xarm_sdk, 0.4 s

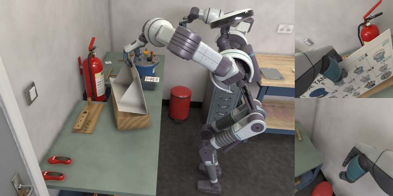R 491 -784 270, 4 -2 -100, 63 -77 4, 9, tips 21 37 153, 23 79 155, 9 54 93. L 676 193 357, -2 -1 -100, -89 -46 2, 0, tips 22 -48 152, 30 -66 154, 7 -66 153. Base. Camera 241 1470 1006, 21 -80 -56, -96 -27 3
right.set_servo_cartesian([491.3, -784.1, 270.5, 177.5, -1.1, 39.4])
right.set_gripper_position(63)
right.move_thumb(21.4, 37.5, 153.4)
right.move_index(23.4, 79.2, 154.6)
right.move_middle(8.8, 54.1, 92.6)
left.set_servo_cartesian([676.1, 192.9, 356.7, 178.7, 0.0, -62.5])
left.set_gripper_position(0)
left.move_thumb(21.8, -47.9, 152.4)
left.move_index(29.5, -66.1, 153.8)
left.move_middle(6.5, -65.5, 153.0)
base.move(0.0, 0.0, 0.0)

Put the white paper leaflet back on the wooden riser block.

right.set_servo_cartesian([491.8, -783.6, 270.5, 177.5, -1.1, 39.4])
right.set_gripper_position(64)
right.move_thumb(21.7, 37.3, 153.6)
right.move_index(23.0, 78.7, 154.7)
right.move_middle(8.8, 53.9, 93.1)
left.set_servo_cartesian([718.5, 214.7, 341.1, 167.7, 0.1, -62.5])
left.move_thumb(23.5, -64.4, 146.0)
left.move_index(29.1, -54.2, 149.0)
left.move_middle(6.8, -58.4, 149.2)
base.move(0.1, 0.0, 0.0)
